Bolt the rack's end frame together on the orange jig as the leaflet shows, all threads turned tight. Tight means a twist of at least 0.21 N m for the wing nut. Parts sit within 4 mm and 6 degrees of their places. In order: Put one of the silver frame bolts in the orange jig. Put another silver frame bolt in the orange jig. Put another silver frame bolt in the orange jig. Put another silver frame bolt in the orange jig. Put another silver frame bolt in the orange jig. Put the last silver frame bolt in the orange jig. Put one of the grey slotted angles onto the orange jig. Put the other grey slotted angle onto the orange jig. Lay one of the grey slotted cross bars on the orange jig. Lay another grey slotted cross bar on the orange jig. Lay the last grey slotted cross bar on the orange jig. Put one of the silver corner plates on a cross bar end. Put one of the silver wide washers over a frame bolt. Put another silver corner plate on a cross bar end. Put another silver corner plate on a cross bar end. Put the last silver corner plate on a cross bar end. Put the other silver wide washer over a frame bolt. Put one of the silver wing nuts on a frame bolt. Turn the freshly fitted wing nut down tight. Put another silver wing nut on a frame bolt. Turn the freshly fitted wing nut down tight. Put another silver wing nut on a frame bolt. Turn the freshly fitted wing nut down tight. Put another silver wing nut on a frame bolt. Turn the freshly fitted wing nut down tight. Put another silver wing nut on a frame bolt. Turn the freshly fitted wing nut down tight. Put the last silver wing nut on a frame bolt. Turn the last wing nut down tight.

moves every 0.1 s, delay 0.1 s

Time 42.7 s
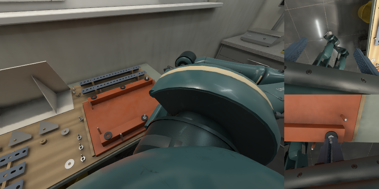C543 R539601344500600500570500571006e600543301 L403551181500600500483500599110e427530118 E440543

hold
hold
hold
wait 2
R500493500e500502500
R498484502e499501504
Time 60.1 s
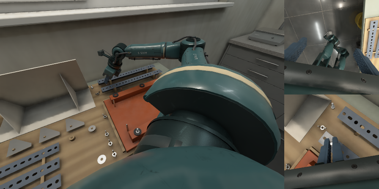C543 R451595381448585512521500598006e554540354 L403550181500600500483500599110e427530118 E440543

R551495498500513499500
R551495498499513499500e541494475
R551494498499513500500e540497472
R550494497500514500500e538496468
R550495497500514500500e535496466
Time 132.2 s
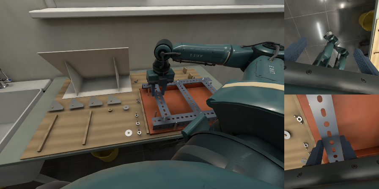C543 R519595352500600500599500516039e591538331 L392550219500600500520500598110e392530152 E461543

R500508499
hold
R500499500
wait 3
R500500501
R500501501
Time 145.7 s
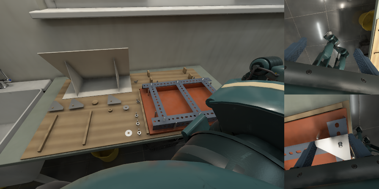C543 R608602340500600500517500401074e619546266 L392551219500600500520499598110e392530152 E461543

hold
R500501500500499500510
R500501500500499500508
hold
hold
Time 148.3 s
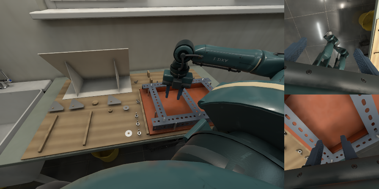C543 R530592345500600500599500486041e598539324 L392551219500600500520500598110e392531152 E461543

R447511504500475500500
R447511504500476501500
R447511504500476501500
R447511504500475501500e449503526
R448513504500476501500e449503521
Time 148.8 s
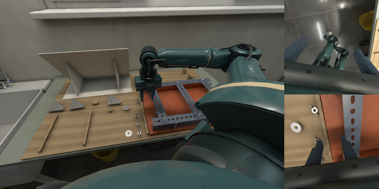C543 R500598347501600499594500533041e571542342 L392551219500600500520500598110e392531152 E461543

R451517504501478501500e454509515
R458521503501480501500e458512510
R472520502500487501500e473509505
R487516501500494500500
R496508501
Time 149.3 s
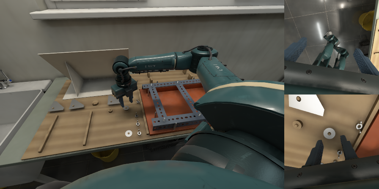C543 R479608348501600500577500563041e553547347 L392552219500600500520500598110e392531152 E461543

hold
R500500500500500501500
hold
R501501500
R501504500
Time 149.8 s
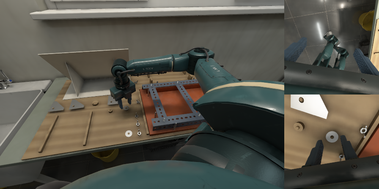C543 R478609348500600500577500564041e553548347 L392552219500600500520500598110e392531152 E461543

R501508500
R500512501
R500513501
R500509500
R500505499
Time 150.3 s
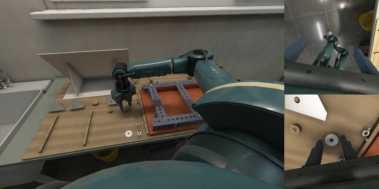C543 R478615349500600500577500564041e552550347 L392552219500600500520500598110e392531152 E461543

hold
hold
R500500500500500500460
hold
hold
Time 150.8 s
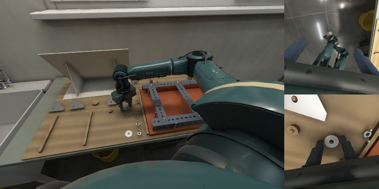C543 R478615349500600500577500564032e552550347 L392552219500600500520500598110e392531152 E461543

hold
hold
hold
R500492500
R500483501
R503474502
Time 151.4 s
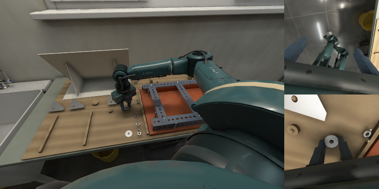C543 R478613349500600500577500564029e553549347 L392552219500600500520500598110e392531152 E461543

R509469505
R523470512
R538476518
R547484522
R549490523
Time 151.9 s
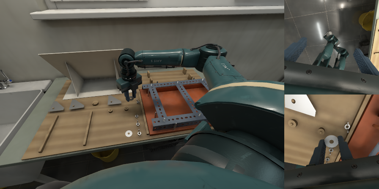C543 R491599355500600500577500564029e567543344 L392552219500600500520500598110e392531152 E461543

R549493524
R549494523501500499500
R550495523
R550496524
R550496524
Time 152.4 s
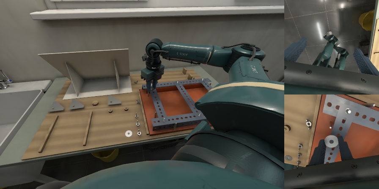C543 R518595368500600500577500564029e587541334 L392552219500600500520499598110e392531152 E461543

R549496523
R549496523
R549496523
R548498523
R544501521
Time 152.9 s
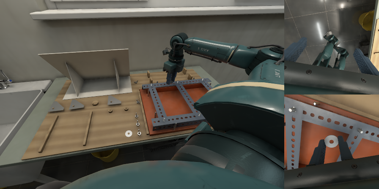C543 R545593381499600500577500564029e597539326 L392552219500600500520499598110e392531152 E461543

R531504515
R518506508
R508504503
R502501501500500499500
hold
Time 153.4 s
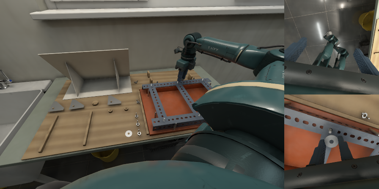C543 R557595387500600500577500564029e598539324 L392552219500600500520499598110e392531152 E461543

hold
R496504504
R492508508
R493510508
R496510505
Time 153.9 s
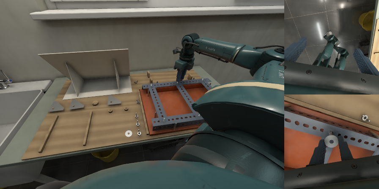C543 R555597389500600500577500564029e596540327 L392552219500600500520500598110e392531152 E461543

R499509501
R500509500
R500509500
R500509500
R500505500
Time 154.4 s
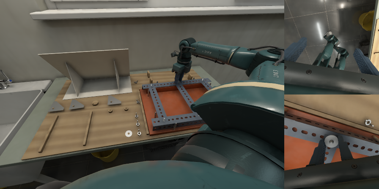C543 R554602390500600500577500564029e595541327 L392552219500600500520500598110e392531152 E461543

R500503500
hold
hold
R500501501500500500500
hold
hold
R500501500
R500500500
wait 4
R500500500500500500510
hold
hold
hold
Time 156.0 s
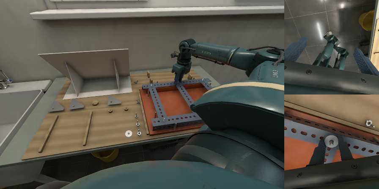C543 R554602390500600500577500564029e595541327 L392552219500600500520500598110e392531152 E461543

hold
hold
hold
hold
R500495500
R499487500500499500500
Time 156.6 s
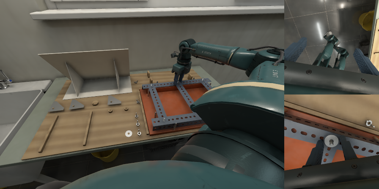C543 R554602390500600500577500564039e595541327 L392552219500600500520500598110e392531152 E461543

R493474498500494500500
R485465495500488500540
R473470492500480500540
R463482489500472500540
R459494487499468500532
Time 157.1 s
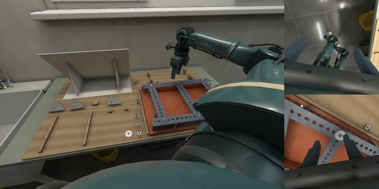C543 R543588386500600501554500584062e592540330 L392552219500600500520500598110e392531152 E461543

R459502487499468500500
R460508487500468500500
R460510486500468500500
R460511486499468500500
R460512487499468500500
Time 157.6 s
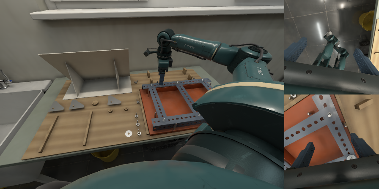C543 R521591379500600500495500600085e583543337 L392552219500600500520500598110e392531152 E461543

R459512487500468501500e477504513
R459512487500469501500e477503512
R460511487500469501500e474505512
R460512487500468500500e473506511
R460512487500468500500e469506511
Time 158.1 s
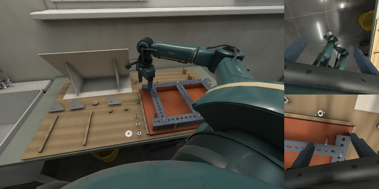C543 R499598371500600500438500579085e568545344 L392552219500600500520500598110e392531152 E461543

R460512487500468500500e467506510
R459511487500468501500
R460511487500469501500
R460512487500468500500
R460512487500468500500
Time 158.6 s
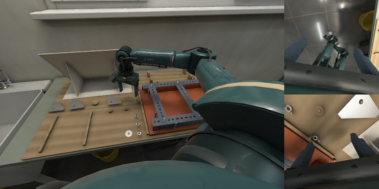C543 R476604364500600500404500529085e549549347 L392552219500600500520500598110e392531152 E461543

R462512487500470500500
R466512488500473501500
R475510492500480501500
R485507495500487500500
R493503498500494500500
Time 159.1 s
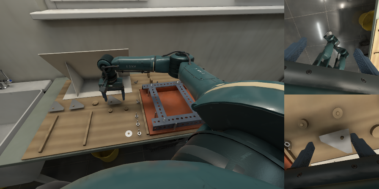C543 R461610358500600500401500485085e535552347 L392552219500600500520500598110e392531152 E461543

hold
R500500500
hold
R500501500
R500504500
R500507500
R501510500
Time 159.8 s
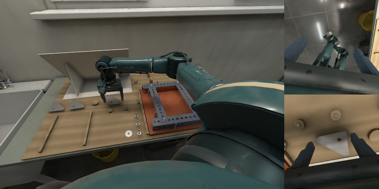C543 R460611358500600500401500484085e534552347 L392552219500600500520500598110e392531152 E461543

R501511500
R501508500
R500504500
hold
hold
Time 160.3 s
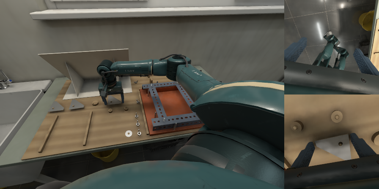C543 R460615358500600500401500484085e534554346 L392552219500600500520500598110e392531152 E461543

R499500500500500500460
R499500500500500500460
R500500500500500500460
R500500500500500500490
R500500500500500500490
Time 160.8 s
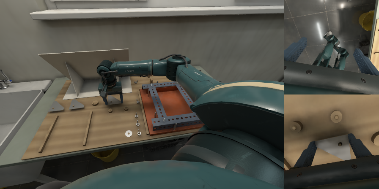C543 R460615358500600500401500484074e534554346 L392552219500600500520500598110e392531152 E461543

R500500500500500500490
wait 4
R500492500
R501484501
R503474502500502500500
R509468502500506500500
R524469506500517500500
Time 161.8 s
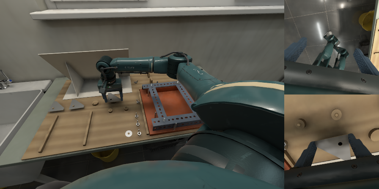C543 R461607359500600500401500486074e536550347 L392552219500600500520500598110e392531152 E461543

R539476511499527500500
R547484513499532500500
R549489513500533500500
R549493513500533499500
R549495513500533499500
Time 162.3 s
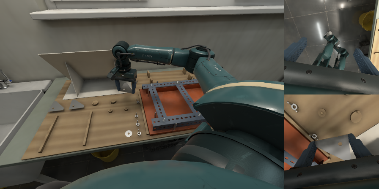C543 R484596365499600500408499539074e559546346 L392552219500600500520500598110e392531152 E461543

R549496513500533499500
R549495513500534500500
R548495513500534500500
R548495513500533499500
R549495514500533499500
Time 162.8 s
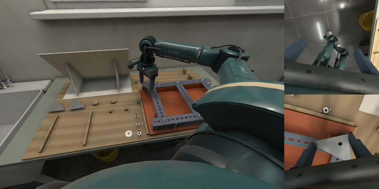C543 R511594372499600500450500587074e580543338 L392552219500600500520499598110e392531152 E461543

R549495514500533500500
R549495513500533500500
R549495513500533499500
R549495513500533499500
R549496513501533499500
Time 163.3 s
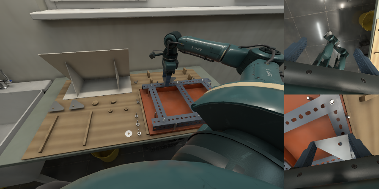C543 R538591380500600500511500599074e594540328 L392552219500600500520499598110e392531152 E461543

R548496513501533499500
R548495514500533500500
R549495514500533500500
R549495513501533499500
R549496513501533499500
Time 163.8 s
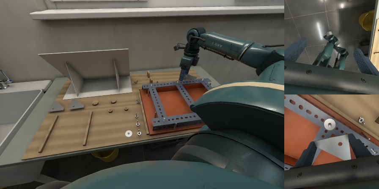C543 R565589387500600500569500573074e601538321 L392552219500600500520500598110e392531152 E461543

R548499513500533500500
R546503512500532500500
R542507511501528499500
R529511507501519499500
R515513504500510499500
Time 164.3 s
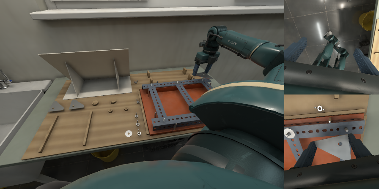C543 R589590394500600500597500523074e602538320 L392552219500600500520499598110e392531152 E461543

R506508502500504499500
hold
hold
hold
hold
R499503504
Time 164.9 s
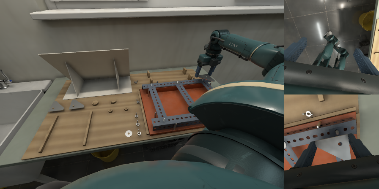C543 R592593395501600500599499517074e602538321 L392552219500600500520500598110e392531152 E461543

R498507507
R497511509
R498512508
R499510505
R500507502
